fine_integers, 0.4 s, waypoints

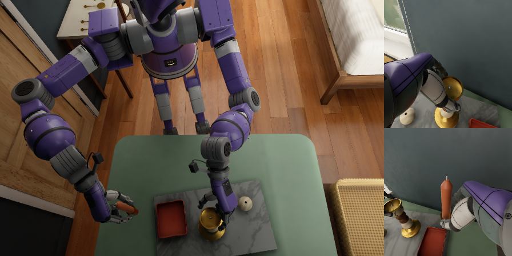R 630 -208 1076, 9 56 -82, 99 -16 -1, 12, tips 15 28 124, 16 65 125, 7 45 62, -11 43 56. L 689 25 1014, 30 -50 -81, -86 -51 0, 49, tips 15 -2 125, 15 -89 126, 7 -43 73, -10 -40 65. Base. Camera 813 16 1828, -48 1 -88, 19 98 -9
63024,-20788,107571,-20378,-17299,-6342,1202,1482,2793,12417,1594,6483,12524,658,4509,6242,-1074,4263,5566,68944,2509,101407,23802,-13493,7620,4909,1521,-209,12507,1513,-8906,12578,651,-4330,7338,-992,-4032,6508,0,0,0

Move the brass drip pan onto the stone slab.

63010,-20795,107640,-20375,-17300,-6350,0,1785,5040,11671,1926,4241,11725,657,4512,6235,-1077,4266,5559,68980,2421,101312,23793,-13489,7640,3916,1513,-1005,12472,1515,-7920,12536,599,-4324,7198,-1012,-4029,6423,3,-1,0
